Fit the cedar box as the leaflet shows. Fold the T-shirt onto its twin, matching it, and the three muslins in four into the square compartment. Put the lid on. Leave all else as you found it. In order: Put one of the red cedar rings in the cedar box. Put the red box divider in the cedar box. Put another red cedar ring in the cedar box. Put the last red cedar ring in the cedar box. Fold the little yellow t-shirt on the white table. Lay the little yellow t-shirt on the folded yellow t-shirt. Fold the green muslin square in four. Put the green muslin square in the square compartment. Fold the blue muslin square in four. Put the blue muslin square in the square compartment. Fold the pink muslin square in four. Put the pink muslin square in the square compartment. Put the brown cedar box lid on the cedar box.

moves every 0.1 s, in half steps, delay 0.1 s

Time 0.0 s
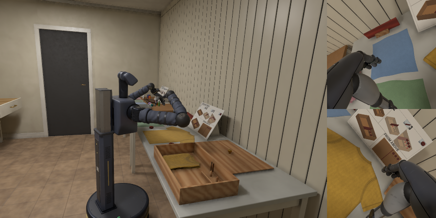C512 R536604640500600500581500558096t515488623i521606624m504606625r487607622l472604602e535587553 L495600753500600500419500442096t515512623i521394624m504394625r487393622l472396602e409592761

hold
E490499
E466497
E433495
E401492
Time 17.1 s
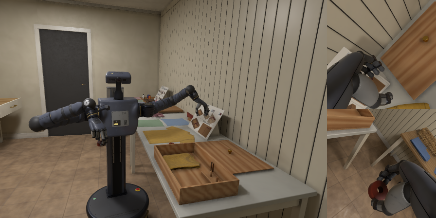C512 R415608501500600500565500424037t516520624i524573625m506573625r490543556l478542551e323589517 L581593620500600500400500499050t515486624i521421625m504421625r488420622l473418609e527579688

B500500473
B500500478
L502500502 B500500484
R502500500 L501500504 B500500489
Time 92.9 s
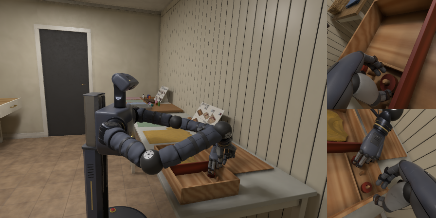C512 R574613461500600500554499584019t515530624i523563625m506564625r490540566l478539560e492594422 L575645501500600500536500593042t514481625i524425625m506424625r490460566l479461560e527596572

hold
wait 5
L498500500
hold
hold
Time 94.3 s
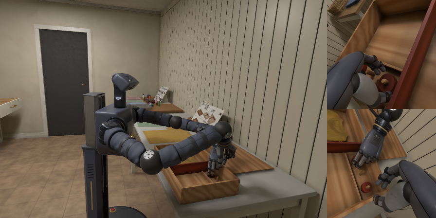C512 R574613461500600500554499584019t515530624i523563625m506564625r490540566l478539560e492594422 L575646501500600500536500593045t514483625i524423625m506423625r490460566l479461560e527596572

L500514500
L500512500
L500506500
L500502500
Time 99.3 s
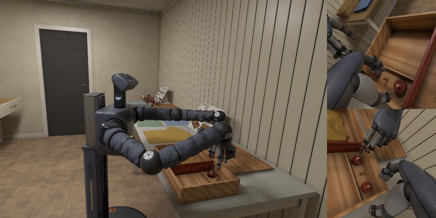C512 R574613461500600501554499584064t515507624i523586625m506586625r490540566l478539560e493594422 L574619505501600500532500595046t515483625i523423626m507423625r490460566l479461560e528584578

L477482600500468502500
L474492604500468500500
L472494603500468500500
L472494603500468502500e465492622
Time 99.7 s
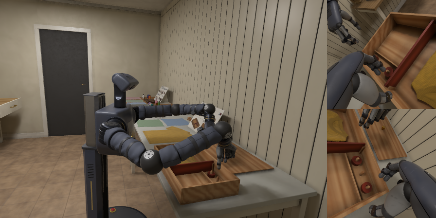C512 R574613461500600500554499584064t515507624i523586625m506586625r490540566l478539560e493594422 L569615527501600500508500600046t515483625i523423626m507423625r490460566l479461560e529581609

R496500503 L474492602500468502500
R489500518 L476492604500468500500
R479500538 L476492604500468500500
R466502561e490504492 L476492604500468502500
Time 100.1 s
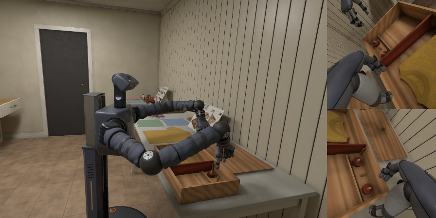C512 R572613464501600500554499584064t515507624i523586625m506586625r490540566l478539560e492595422 L564613550501600500483500599046t515483625i523423626m507423625r490460566l479461560e519581635

R457502577500502502500e490500492 L476492604500468502500
R452502584 L474492602500468500500
R453502586500502500500 L476492604500468500500e423498571
R453502586 L476492604500468502500e422500563
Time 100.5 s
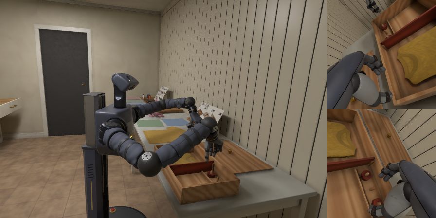C512 R561614483500600500555500584064t515507624i523586625m506586625r490540566l478539560e491596421 L557611576501600500456501590046t515483625i523423626m507423625r490460566l479461560e499581658

R452502584 L476494604500468502500e419508557
R454504584 L476494602502468500500e419508549
R455502585500502500500 L476492602502470500500e416506544
R452502584 L476492604500468502500e417510537
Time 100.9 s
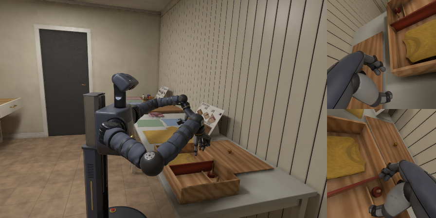C512 R551614502500600500556500583064t515507624i523586625m506586625r490540566l478539560e494596424 L552610599501600500435500576046t515483625i523423626m507423625r490460566l479461560e481582670

R452502584 L476494604500468502500
R454502584502502500500 L476492604502468500500
R454502584 L476492604502468500500
R452502584 L476492602500468500500
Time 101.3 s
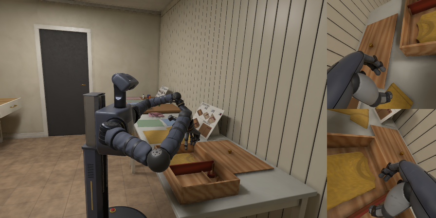C512 R540615521500600500556500583064t515507624i523586625m506586625r490540566l478539560e501595431 L547608623500600500418500558046t515483625i523423626m507423625r490460566l479461560e463586676

R453502586500502500500 L478492602500468500500
R455504585 L478492604500468502500
R454504584 L476494604500468502500
R452502584 L476494604502468500500
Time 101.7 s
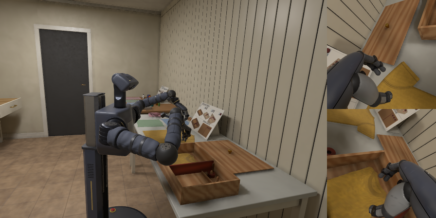C512 R530616540500600500557500582064t515507624i523586625m506586625r490540566l478539560e509594444 L541607646500600499407500536046t515483625i523423626m507423625r490460566l479461560e449588677

R452502584500502500500 L477492600502468500500e459514497
R454502584 L480494579500474500500e473514499
R454504584502502500500e525480583 L487496553500484500500
R455508579 L494498525502492502500
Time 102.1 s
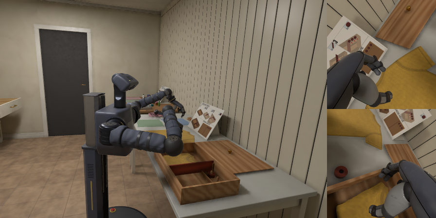C512 R520616559500600500558500581064t515507624i523586625m506586625r490540566l478539560e516590462 L537605663500600499401500517046t515483625i523423626m507423625r490460566l479461560e442591677

R459512575
R465526563500502502500
R471540552
R482548538
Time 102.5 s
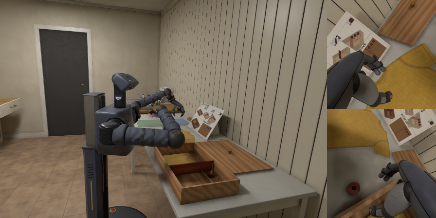C512 R512622574500600500559501580064t515507624i523586625m506586625r490540566l478539560e519591477 L537605664500600500401500516046t515483625i523423626m507423625r490460566l479461560e442590677

R490552524
R492554514
R496552509
R497550509
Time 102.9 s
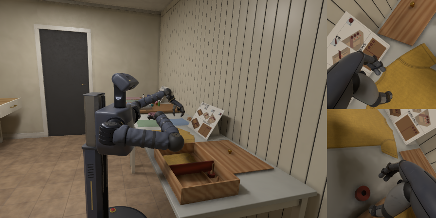C512 R510634578499600500559500581064t515507624i523586625m506586625r490540566l478539560e518598481 L537605664500600500401500516046t515483625i523423626m507423625r490460566l479461560e442590677

R497548509
R497540507
R499528504
R500512502
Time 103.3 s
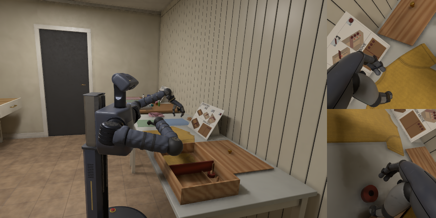C512 R509642579500600500559500581064t515507624i523586625m506586625r490540566l478539560e517603482 L537605664500600500401500516046t515483625i523423626m507423625r490460566l479461560e442590677

hold
hold
R498506500
R498512498
R500518498
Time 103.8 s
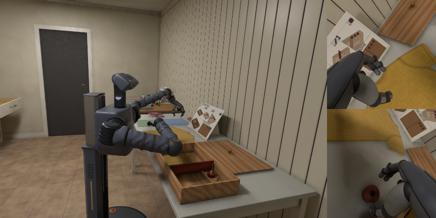C512 R509644579500600500559500581064t515507624i523586625m506586625r490540566l478539560e517604482 L537605664500600500401500516046t515483625i523423626m507423625r490460566l479461560e442590677

R500524498
R500526498e498510498
R500526498e498506500
R500520500
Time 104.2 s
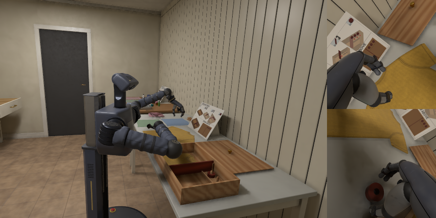C512 R509649579500600500559500580064t515507624i523586625m506586625r490540566l478539560e517607481 L537605664500600500401500516046t515483625i523423626m507423625r490460566l479461560e442591677

R500514500
R500506498
hold
hold
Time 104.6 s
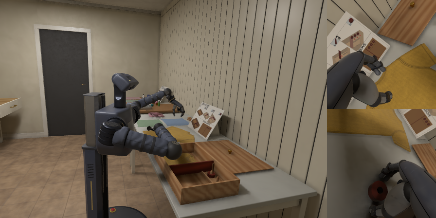C512 R509652579500600500559500581064t515507624i523586625m506586625r490540566l478539560e517608481 L537605664500600500401500516046t515483625i523423626m507423625r490460566l479461560e442591677

Rt500505500i500495500m500496500
Rt500513500i500487500m500488500
Rt500513500i500487500m500488500
Rt500511500i500488500m500488500
Rt500508500i500496500m500495500
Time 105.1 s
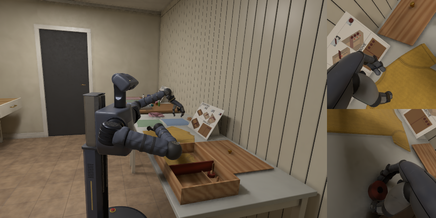C512 R509652579500600500559500581043t515517624i523575625m506576625r490540566l478539560e517608481 L537605664500600500401500516046t515483625i523423626m507423625r490460566l479461560e442591677

Rt501498500i501500500m499500500
R500500500t501503499i500499499m500499499l500500499
Rt501507498i499496499m500496498r500500497l501500497
Rt501510499
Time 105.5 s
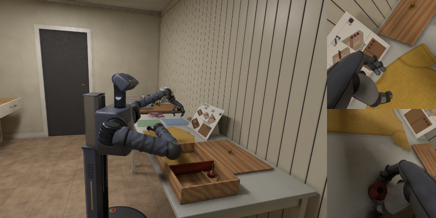C512 R509652579500600500559500580039t515518624i524573625m506573625r490540566l478539559e517608481 L537605664500600500401500516046t515483625i523423626m507423625r490460566l479461560e442591677

Rt500510499i499495500m500495499r500500497l501501497
Rr500500497l501501497
Ri500494499r500500497
Rr500500497l500500498
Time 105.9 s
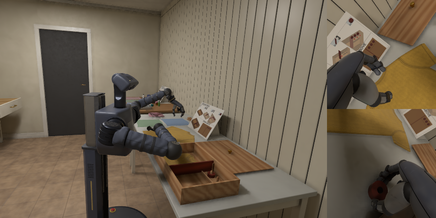C512 R509652579500600500559500581038t515520624i523572626m506573625r490540562l479540556e517608481 L537605664500600500401500516046t515483625i523423626m507423625r490460566l479461560e442591677

R500498500
R500486500r500501497l500500498
R500470500
R498452500
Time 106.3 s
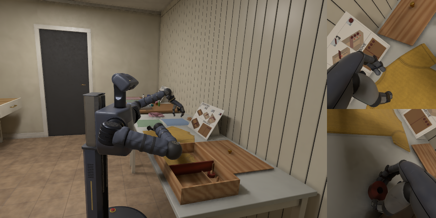C512 R509650579500600500559500580037t515519624i524571625m506572625r491540559l479540553e517607481 L537605664500600500401500516046t515483625i523423626m507423625r490460566l479461560e442591677

R498440502r499501498l500501499e509446506
R498436502e511414506
R498434502e507422505
R502432500t501510498r500502499l500501499e504444501
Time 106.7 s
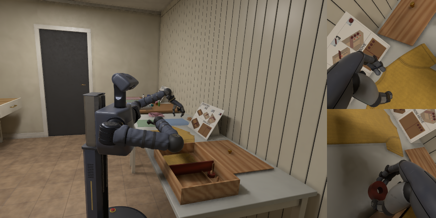C512 R509638580500600500559500580037t515519624i524571625m506572625r490541557l479541552e519595482 L537605664500600500401500516046t515483625i523423626m507423625r490460566l479461560e442591677

R507432493500498500500
R520436474500494498500
R532446454500492498500
R546468431500490498500
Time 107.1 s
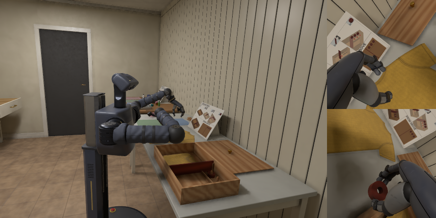C512 R512622576501600500557500582037t515519624i524571625m506572625r490543556l478542551e519584476 L537605664500600500401500516046t515483625i523423626m507423625r490460566l479461560e442591677

R556488419500488498500
R560498414498486500500
R560500414498486498500
R560500414500486498500
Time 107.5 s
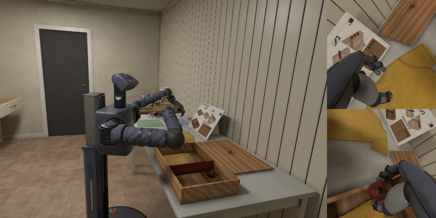C512 R524619558502600499549500587037t515519624i524571625m506572625r490543556l478542551e514587456 L537605664500600500401500516046t515483625i523423626m507423625r490460566l479461560e442591677

R559500412500488498500
R559500412498488498500
R560502414498486498500
R560502416497486496500e471508450
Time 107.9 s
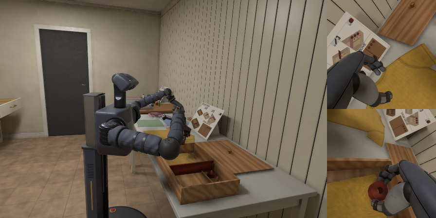C512 R536619541503600499541499591037t515519624i524571625m506572625r490543556l478542551e509590443 L537605664500600500401500516046t515483625i523423626m507423625r490460566l479461560e442591677

R560500414499486496500e469506453
R560498414500486498500
R560500414498486498500
R560502414498486498500
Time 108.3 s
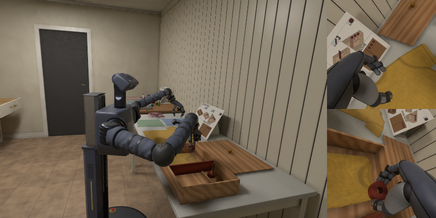C512 R549619522505600499531499595037t515519624i524571625m506572625r490543556l478542551e503592433 L537605664500600500401500516046t515483625i523423626m507423625r490460566l479461560e442590677

R560500414498486498500
R558500414497486496500
R558500414499486496500
R556506419500486498500
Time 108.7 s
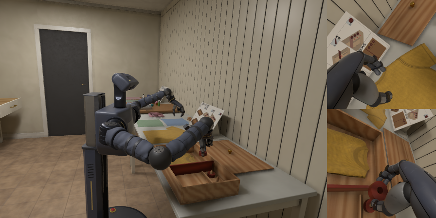C512 R563619503507600499521500598037t515519624i524571625m506572625r490543556l478542551e500594430 L537605664500600500401500516046t515483625i523423626m507423625r490460566l479461560e442591677

R554514425498488498500
R543526447498492498500
R531538470498494498500e504508509
R518542485e503508506
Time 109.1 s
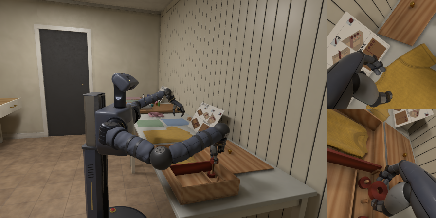C512 R575624486508600500512500599037t515519624i524571625m506572625r490543556l478542551e502595433 L537605664500600500401500516046t515483625i523423626m507423625r490460566l479461560e442591677

R511538496
R508536501
R506534501t502510498i499495499
R507534503
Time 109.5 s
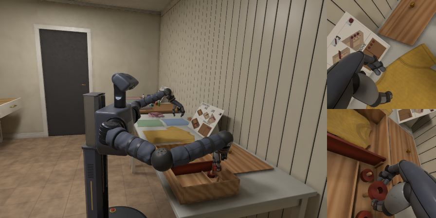C512 R577631485508600499511500599037t515519624i524571625m506572625r490543556l478542551e502598434 L537605664500600500401500516046t515483625i523423626m507423625r490460566l479461560e442590677

R505532503
R502526502
R502516500
R502508500
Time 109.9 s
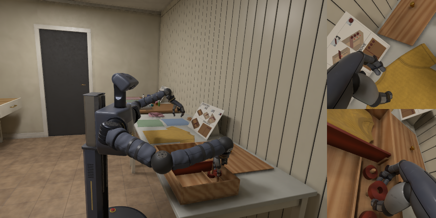C512 R578639486508600499511500599037t516520624i524572625m506572625r490543556l478542551e503601435 L537605664500600500401500516046t515483625i523423626m507423625r490460566l479461560e442590677

hold
hold
hold
R500502500
R500504500
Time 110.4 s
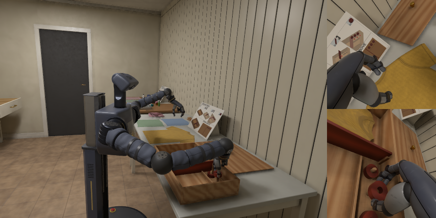C512 R579639486508600499511500599037t516520624i524572625m506572625r490543556l478542551e503601435 L537605664500600500401500516046t515483625i523423626m507423625r490460566l479461560e442590677

R500508500t500509499
R502510502
R502512502
R500512500
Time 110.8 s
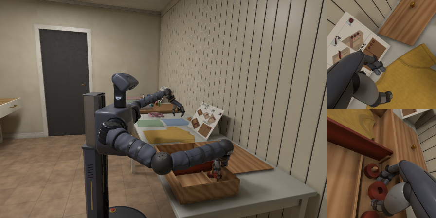C512 R579642486508600499511500599037t515519624i524572625m506572625r490543556l478542551e503603436 L537605664500600500401500516046t515483625i523423626m507423625r490460566l479461560e442590677

R500512500
R500510500
R500508500
R500506500500500502500
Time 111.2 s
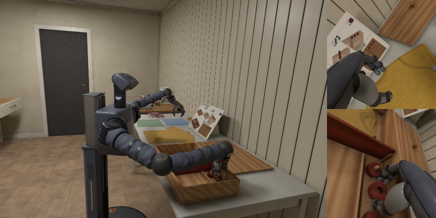C512 R579644486508600499511500599037t515519624i524572625m506572625r490543556l478542551e503604436 L537605664500600500401500516046t515483625i523423626m507423625r490460566l479461560e442590677

hold
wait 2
Rt500505500i500497500m500498500
Rt499500500i500499500m500499500
Rt500499500i500502500m500502500
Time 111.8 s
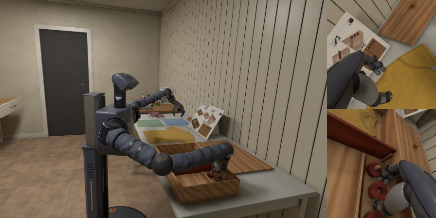C512 R579644486508600499511500599038t515519625i524572625m506572625r490543556l478542551e503604436 L537605664500600500401500516046t515483625i523423626m507423625r490460566l479461560e442590677

Rt500498500i500503500m500503500
Rt501497500i500504500m500504500
hold
Rt500499500i500503500m500502500r500498504l500498504
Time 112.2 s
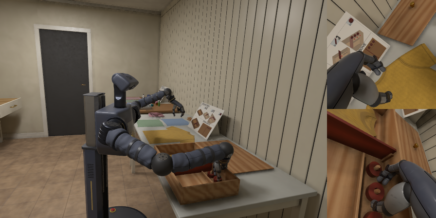C512 R579644486508600499511500599043t515517625i524575625m506575625r490543556l478542551e503604436 L537605664500600500401500516046t515483625i523423626m507423625r490460566l479461560e442590677

Rl500499503
Rm500501500r500498507l501498506
hold
Rr500499504l501499504
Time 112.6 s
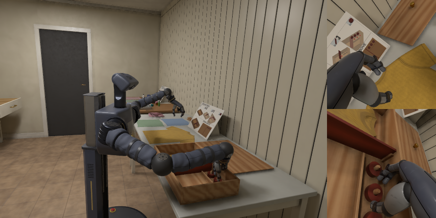C512 R579644486508600499511500599047t515515625i524577625m506577625r490541560l478540555e503604436 L537605664500600500401500516046t515483625i523423626m507423625r490460566l479461560e442590677

hold
Rr500500502l500500501
hold
Rr500501502
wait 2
R500488502
